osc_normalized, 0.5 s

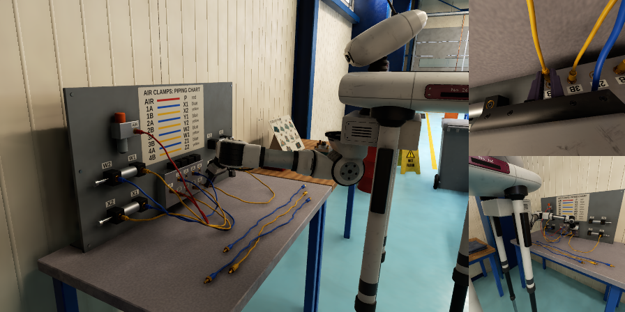R 863 -151 940, 50 1 -87, 0 100 2, 14. Base. Camera 63 1070 1443, 46 -85 -24, -88 -48 1

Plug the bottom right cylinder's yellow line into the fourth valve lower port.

[0.071, -0.007, -0.007, -0.012, -0.007, -0.001, 0.99, 0.000, 0.000, 0.000]
